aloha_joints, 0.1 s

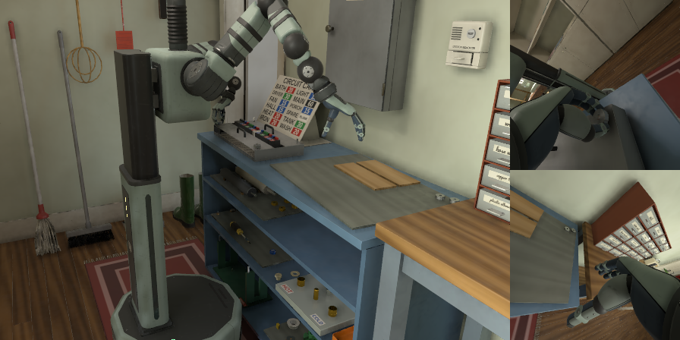R joints 141 5 -78 121 -50 3 -4, 343 -536 249, 0 0 -100, 77 -64 0, 81, tips 13 -10 103, 18 89 104, 3 90 105, -11 90 102. L joints 104 27 -36 58 -70 -73 -140, 387 458 67, 0 -3 -100, 93 36 -1, 20, tips 11 -22 104, 20 -54 105, 4 -54 105, -8 -36 46. Torso joints 753. Base. Camera -420 -1484 566, 43 84 -33, 89 -46 1
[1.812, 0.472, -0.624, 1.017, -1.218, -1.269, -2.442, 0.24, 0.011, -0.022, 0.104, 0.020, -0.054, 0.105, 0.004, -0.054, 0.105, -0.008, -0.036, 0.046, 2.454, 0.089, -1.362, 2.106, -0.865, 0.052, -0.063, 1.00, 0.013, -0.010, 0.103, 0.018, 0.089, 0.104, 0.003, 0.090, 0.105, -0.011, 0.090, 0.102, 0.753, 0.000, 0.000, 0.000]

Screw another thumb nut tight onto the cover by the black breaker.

[1.739, 0.181, -0.968, 1.164, -1.240, -1.019, -2.855, 0.06, 0.011, -0.044, 0.097, 0.018, -0.044, 0.102, 0.004, -0.044, 0.101, -0.008, -0.036, 0.046, 2.455, 0.089, -1.363, 2.107, -0.866, 0.051, -0.064, 1.00, 0.013, -0.010, 0.103, 0.018, 0.089, 0.104, 0.003, 0.090, 0.105, -0.011, 0.090, 0.102, 0.753, 0.000, 0.000, 0.000]
